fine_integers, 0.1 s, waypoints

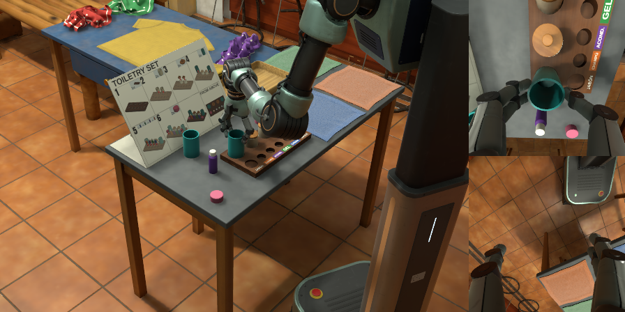R 293 -399 205, 0 0 -100, 0 100 0, 126, tips 0 -75 146, 12 74 147, -12 74 147. L 386 338 93, 0 0 -100, -90 -43 0, 46, tips 0 32 145, 12 -31 146, -12 -31 146. Base. Camera -974 910 1117, 74 -31 -60, -38 -93 1
29341,-39870,20454,0,-31395,-24,12610,0,-7489,14558,1152,7363,14674,-1152,7364,14674,38555,33766,9347,-26525,16823,23,4586,0,3175,14510,1152,-3114,14630,-1151,-3128,14644,0,0,0

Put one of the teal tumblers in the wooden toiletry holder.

29343,-39908,20432,1,-31404,-15,12610,0,-7487,14560,1151,7360,14675,-1151,7360,14675,38573,33824,9002,-26428,16846,-6,3184,0,1893,14219,1151,-2064,14433,-1151,-2076,14449,88,-43,-8
